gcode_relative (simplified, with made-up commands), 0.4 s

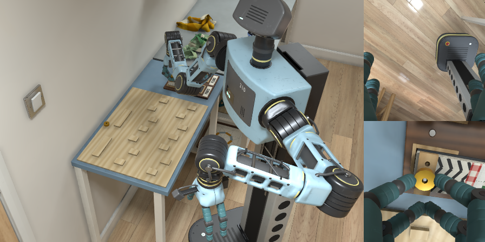R 119 -650 62, 1 0 -100, -85 52 -1, 18, tips 19 -16 130, 19 18 131, -19 6 127, -19 -5 127. L 384 369 397, 0 0 -100, 0 -100 0, 112, tips 19 66 131, 19 -66 131, -19 -66 131, -19 66 131. Base. Camera 676 936 1288, -27 -69 -67, -94 35 2

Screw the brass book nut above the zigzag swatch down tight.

T1 G91 G1 X5.9 Y-11.0 Z0.7 A0.2 B-0.4 C-40.6 S4.0
T1 M100 (thumb) -0.1 -12.4 5.0
T1 M100 (index) 0.0 18.9 8.9
T1 M100 (middle) 0.0 9.0 5.3
T1 M100 (ring) 0.0 -9.9 5.3
